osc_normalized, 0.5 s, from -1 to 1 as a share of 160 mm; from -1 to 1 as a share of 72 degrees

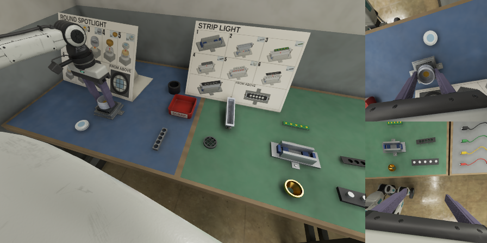R 351 -420 256, 0 0 -100, 0 -100 0, 128. L 412 539 53, 0 0 -100, -6 100 0, 56. Base. Head 28 50. Camera 138 36 496, 57 30 -77, 47 -88 0

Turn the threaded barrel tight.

[0.000, 0.000, 0.000, 0.000, 0.000, 0.000, -1.00, -0.003, 0.004, 0.000, 0.000, 0.000, 0.000, -0.10, 0.000, 0.000, 0.000, 0.000, 0.000]
